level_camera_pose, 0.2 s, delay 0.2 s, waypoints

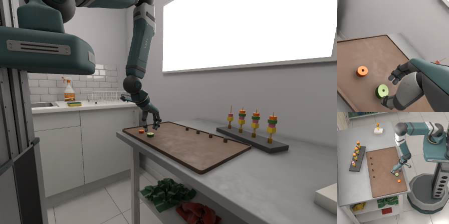R -81 204 751, 0 100 0, 67 0 74, 40, tips 15 19 124, 24 75 125, 7 74 125. Base. Camera 257, 0 16 99, 100 -2 0
R480551438500600500567500574040t500500500i500500500m500500500 B500500500

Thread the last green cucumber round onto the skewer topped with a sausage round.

R479558438500600500567500575029t501505500i500494500m500493500
